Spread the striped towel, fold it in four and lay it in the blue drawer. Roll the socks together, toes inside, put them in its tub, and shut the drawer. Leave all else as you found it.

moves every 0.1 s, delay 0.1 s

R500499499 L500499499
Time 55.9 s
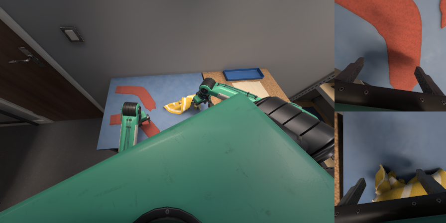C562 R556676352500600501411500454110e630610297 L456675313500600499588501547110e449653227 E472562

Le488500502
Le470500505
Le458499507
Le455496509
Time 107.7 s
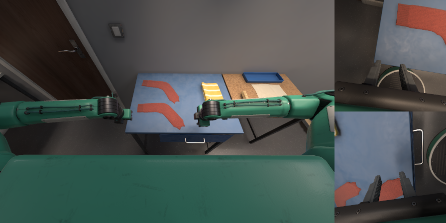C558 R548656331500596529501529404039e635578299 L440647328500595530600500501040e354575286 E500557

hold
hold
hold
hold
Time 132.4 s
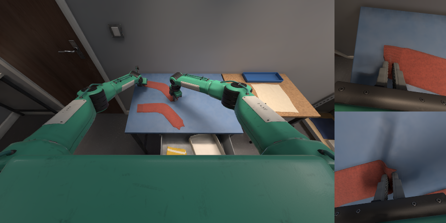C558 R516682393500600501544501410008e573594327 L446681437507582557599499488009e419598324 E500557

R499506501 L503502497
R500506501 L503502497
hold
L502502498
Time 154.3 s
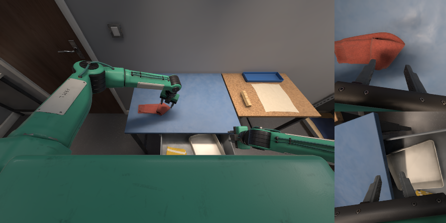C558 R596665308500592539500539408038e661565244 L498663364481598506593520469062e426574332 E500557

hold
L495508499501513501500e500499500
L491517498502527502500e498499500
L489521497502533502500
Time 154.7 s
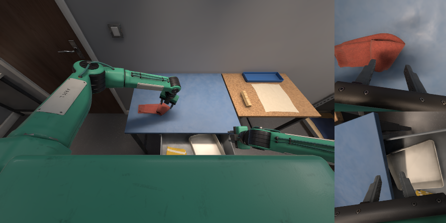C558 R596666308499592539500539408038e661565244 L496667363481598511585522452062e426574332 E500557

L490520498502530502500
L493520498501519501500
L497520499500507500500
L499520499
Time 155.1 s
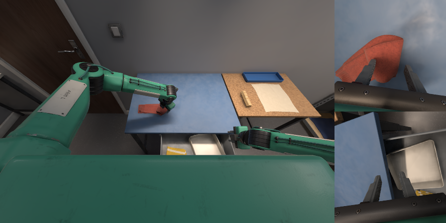C558 R596665308500592539500539408038e661565244 L494675363484597517567524430062e424577332 E500557

L499519499500500500487
L498512500
L497504501500500500481
L496501502
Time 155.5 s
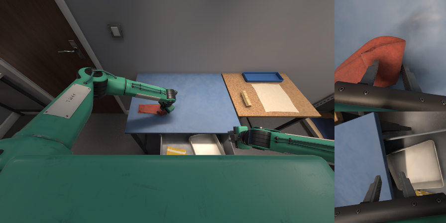C558 R596665308500592539500539408038e661565244 L493681364483597517567524430038e425581331 E500557

L496503502500500500490
L496503503500499499490
L496504502500499499490
L495504503500500499490
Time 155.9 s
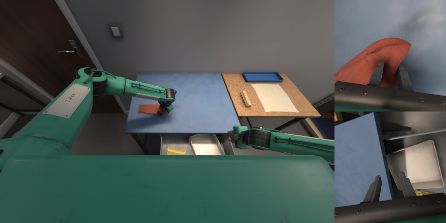C558 R596666308500592539500539408038e661565245 L492680366483597518567525430021e424581331 E500557

L496505502499500500490
L495505503499500500490
L495504502498499498493e499500500
L494492502493495492493
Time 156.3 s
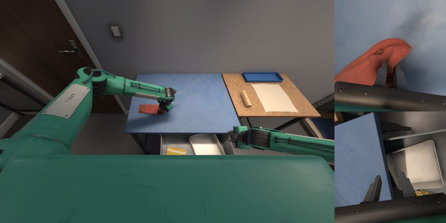C558 R596666308499592539500539408038e661565245 L491680367483597518567524430012e424581331 E500557

L493479501487490486494
L491471500485486480495
L489471498484483477495
L486479498484481476500
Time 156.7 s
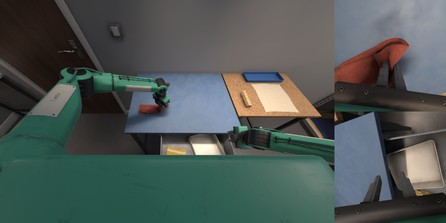C558 R596665308500592539500539408038e661565244 L488670366508600496581491442009e408579327 E500557

L484488499485479474500
L482497500488478473500e455523473
L481502500490478473500
L482507500492477473500
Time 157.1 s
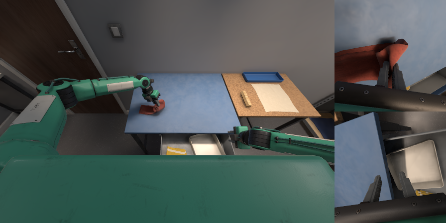C558 R596665308499592539500539408038e661565244 L481668367547587487583451474009e389588316 E500557

L483512500494478474500
L483517500496481476500
L485517500498485480515
L489510500500491488508
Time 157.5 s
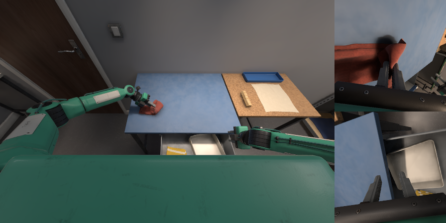C558 R596665308500592539500539408038e662565244 L474675367576565499565424499011e379603301 E500557

L493500500500497495522
L496495499
L494494498500500501514
L483484499500500505500e487480501
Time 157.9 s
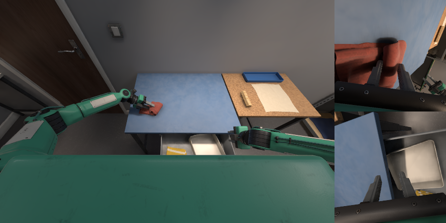C558 R596665308500592539500539408038e661565244 L471674367578563501563422501037e376604298 E500557

L474476499500500512507
L485479499500500521500
L505488498499501528507
L518492499499501532500
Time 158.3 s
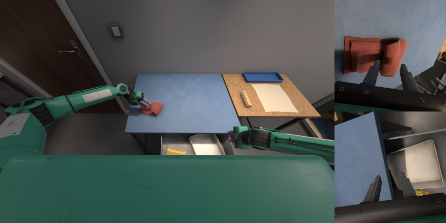C558 R596665308500592539500539408038e662565244 L467667367558581501581442501051e374589305 E500557

L523494500500500534508
L523494500500500536500
L522493500500500536508e567472544
L522492500500500536500e576475539
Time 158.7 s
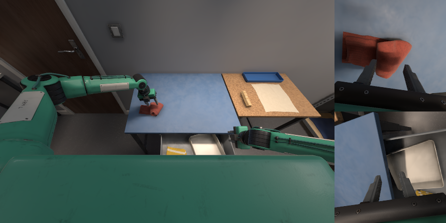C558 R596666308500592539500539408038e661565244 L475665367518598500598482502066e388578319 E500557

L521491499500500533500e578481531
L514493499500500521500
L505496499500500508500
hold
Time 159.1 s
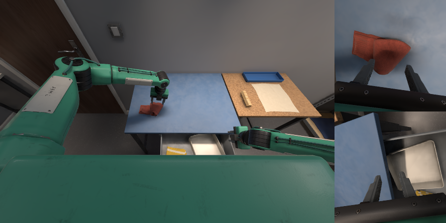C558 R595666308499592539500539408038e660565244 L481662367480598500598520502067e415570331 E500557

hold
hold
hold
L499509495500514502500
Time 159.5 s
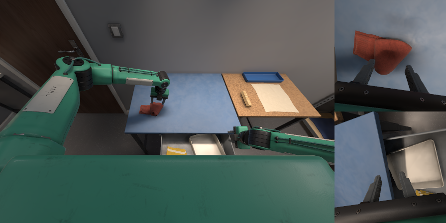C558 R596665308500592539500539408038e661565244 L482662367480598500598520502067e416570331 E500557

L497518491501528504500
L496522489501534505500
L497520492501532504500e504503500
L498521494501521502500e505506500
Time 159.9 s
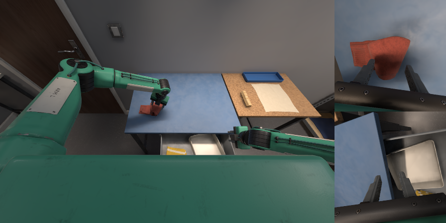C558 R596665308500592539500539408038e661565244 L481671364476597511588526460067e417572331 E500557

L499520497e507509500
L499521499e507514499
L499519500500500500486
L497512500500500500500
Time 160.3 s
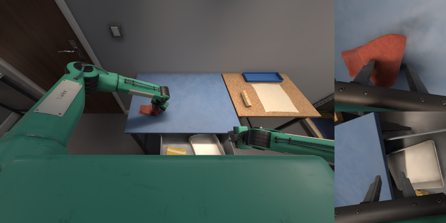C558 R596665308499592539500539408038e661565244 L481680364476596513585527454054e419577331 E500557

L496504501500500500485
L494502501
L495502501500500500490
L494502502500499500490
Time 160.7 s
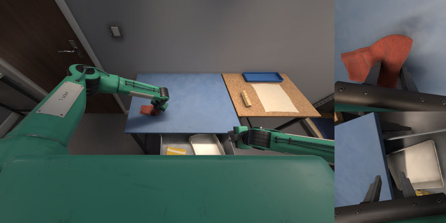C558 R596665308500592539500539408038e661565244 L479680365476596513585527454031e419577331 E500557

L494503501500499499490
L493504501499500499490
L493505501499500500490
L493505502500500500490
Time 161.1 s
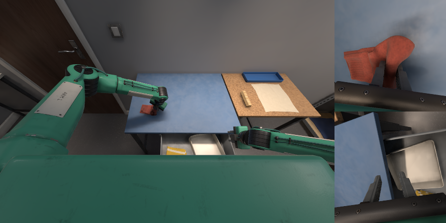C558 R596666308499592539500539408038e661565245 L478680366476596513585527455019e418577331 E500557

L493504501499499498491
L492492500495497491491
L492479499491495484492
L491470499490492478493
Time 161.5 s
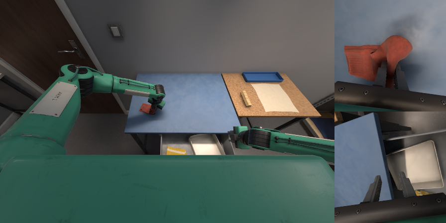C558 R595666308499592539500539408038e661565244 L475676366487599507589514457014e408576328 E500557

L491469498489491475493e452496483
L486476498489489472500e449506476
L482485499490487470500e448516469
L478495499491485468500e450526463
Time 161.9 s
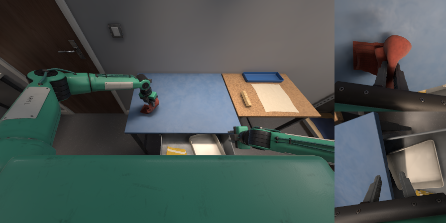C558 R596665308499592539500539408038e661565244 L470667366526596493592473472014e387578319 E500557

L477502500493485468500e457531460
L478509500495486470500
L480514499496486473500
L483518499497488476500
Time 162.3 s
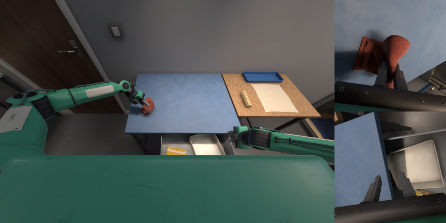C558 R596665308500592539500539408038e662565244 L462670366565576495575435493014e373592302 E500557

L485517500499491480515
L490509500500495488503
L493501499500498496512
L495495499
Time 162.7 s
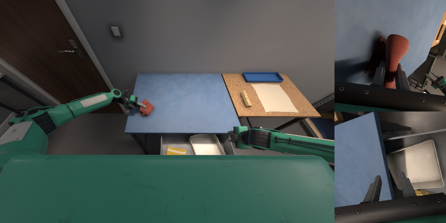C558 R596666308500592539500539408038e662565244 L457675366578562500562422500026e370601294 E500557

L493493498500500501511
L483484499500500505500
L475477499500500512515e484469502
L486479499500500521500e492460515
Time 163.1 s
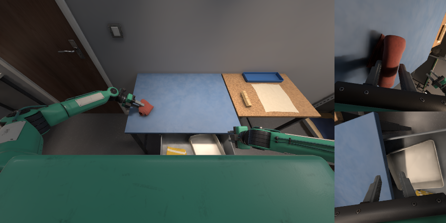C558 R596666308500592539500539408038e661565244 L452670366575566500566425500048e368598293 E500557

L505487498500501528517e507461528
L519493499500501532500e523463540
L524494500500500535518
L524494500500500536500
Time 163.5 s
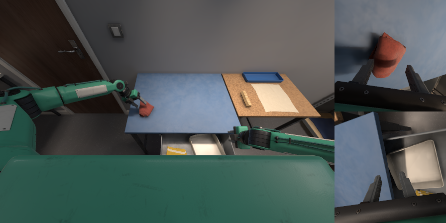C558 R596665308500592539500539408038e662565244 L456665366536593500593464500087e373577308 E500557

L523493499500500535518
L523492499500500535500
L522491499501500533500e570481538
L514493499500500521500
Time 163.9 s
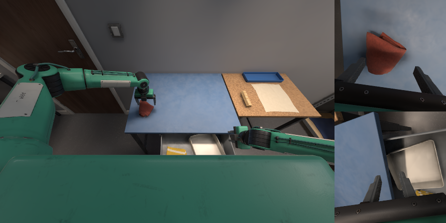C558 R596665308500592539500539408038e661565244 L464662366493600500600507500105e391570322 E500557

L505496498500500508500
hold
hold
L499500499
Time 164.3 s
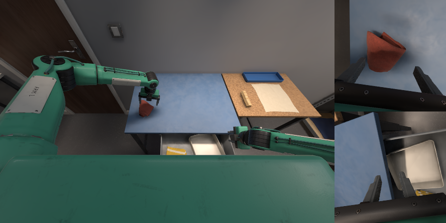C558 R596665308500592539500539408038e662565244 L467661366480598500598520500105e403567328 E500557

hold
hold
L499500500
hold
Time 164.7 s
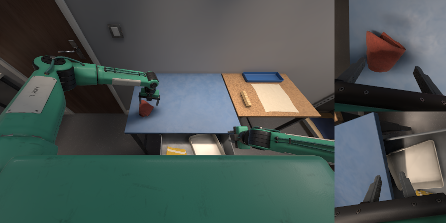C558 R596666308499592539500539408038e661565244 L467662366480598500598520500105e403567328 E500557

hold
hold
hold
L493501496500505496503
L486502493499510491504
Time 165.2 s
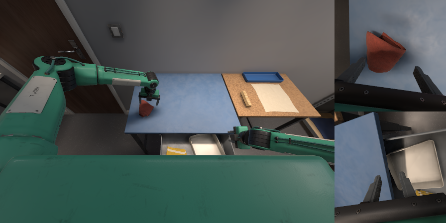C558 R596666308499592539500539408038e661565244 L467662366480598500598520500105e403567328 E500557

L482503492499511489500
L483504492499511489500
L487512493499509491500
L491520495499506494500
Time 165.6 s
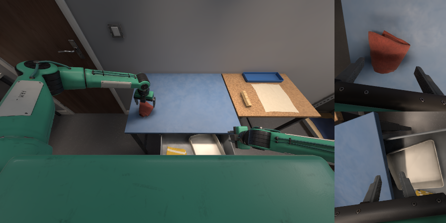C558 R596665308500592539500539408038e662565244 L460664363496600501598504483109e389569321 E500557

L495527498500503497500e501516498
L499529499500501499500e507515501
L500530499e510516502
L499528499500500500482
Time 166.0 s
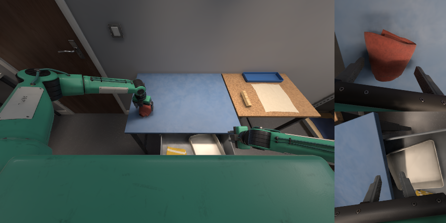C558 R596666308500592539500539408038e661565244 L458676363500600500598500479109e390576320 E500557

L498517499
L498505499501500500473
L497499500
L497499500500500500490
